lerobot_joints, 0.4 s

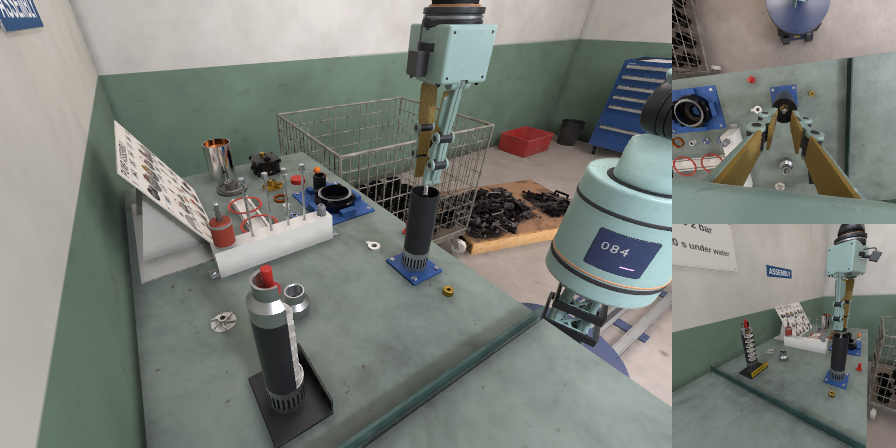R joints 37 23 113 0 43 -2, 557 -392 256, 0 -1 -100, 57 82 0, 27. Torso joints 144. Base. Camera 1116 -163 508, -64 -53 -55, -63 78 -1
{"j1.pos": 36.6, "j2.pos": 23.2, "j3.pos": 113.0, "j4.pos": -0.2, "j5.pos": 43.5, "j6.pos": -2.0, "grip.pos": 15, "t1.pos": 144.0, "forward.pos": 0.0, "left.pos": 0.0, "turn_left.pos": 0.0}

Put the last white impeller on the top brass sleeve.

{"j1.pos": 35.7, "j2.pos": 28.8, "j3.pos": 102.9, "j4.pos": -0.2, "j5.pos": 48.1, "j6.pos": -0.1, "grip.pos": 18, "t1.pos": 143.8, "forward.pos": 0.0, "left.pos": 0.1, "turn_left.pos": 0.0}
